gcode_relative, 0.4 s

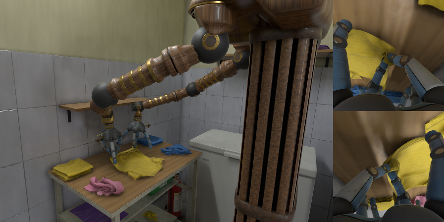R 773 -97 91, 0 15 -99, -52 84 13, 0, tips 0 -9 181, 116 0 177, -1 11 180, -124 0 174. L 774 101 93, 0 -15 -99, 58 81 -12, 2, tips 0 9 181, 115 0 177, -2 -12 181, -116 0 177. Base. Camera -195 890 592, 57 -81 -17, -82 -58 3

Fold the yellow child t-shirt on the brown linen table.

T1 G91 G1 X25.5 Y0.7 Z-7.9 A-0.6 B-5.7 C-0.4 S0.0
T2 G91 G1 X26.2 Y0.2 Z-8.7 A0.3 B-5.5 C0.3 S0.0
